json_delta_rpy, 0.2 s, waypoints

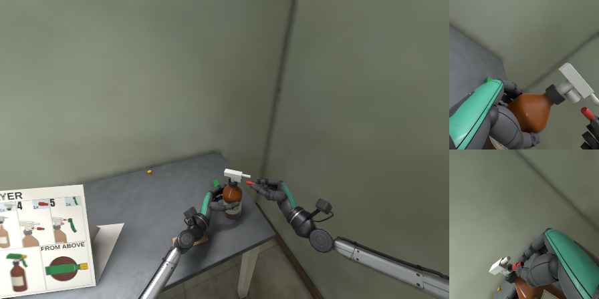R 467 -71 1057, 33 94 0, 94 -33 1, 0, tips 15 37 124, 16 56 126, 6 45 64, -10 42 58, -22 41 52. L 488 7 968, 43 -90 -8, -90 -43 0, 66, tips 15 -7 124, 20 -88 125, 4 -88 125, -12 -89 122, -27 -84 109. Base. Camera 100 6 1444, 82 6 -56, 7 -100 0

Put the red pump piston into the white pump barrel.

{"right": {"position": {"x": 0.5, "y": 0.8, "z": -0.4}, "rotation": {"roll": -0.1, "pitch": 0.0, "yaw": 0.1}, "thumb": {"thumb_x": 0.8, "thumb_y": 8.9, "thumb_z": -2.8}, "index": {"index_x": 1.6, "index_y": -8.7, "index_z": -2.7}, "middle": {"middle_x": 0.0, "middle_y": -0.1, "middle_z": -0.2}, "ring": {"ring_x": -0.2, "ring_y": 0.2, "ring_z": -0.1}, "little": {"little_x": 0.7, "little_y": -0.8, "little_z": 0.6}}, "left": {"position": {"x": -0.3, "y": 0.0, "z": -0.1}, "rotation": {"roll": -0.1, "pitch": 0.1, "yaw": 0.0}, "grip": 0.53, "thumb": {"thumb_x": 1.3, "thumb_y": -40.0, "thumb_z": -8.9}, "index": {"index_x": 0.4, "index_y": 21.6, "index_z": -1.9}, "middle": {"middle_x": -0.3, "middle_y": 12.5, "middle_z": -2.2}, "ring": {"ring_x": 0.2, "ring_y": 6.3, "ring_z": 0.0}, "little": {"little_x": 0.1, "little_y": 1.4, "little_z": 0.2}}, "base": {"forward": 0.0, "left": -0.1, "turn_left": 0.0}}
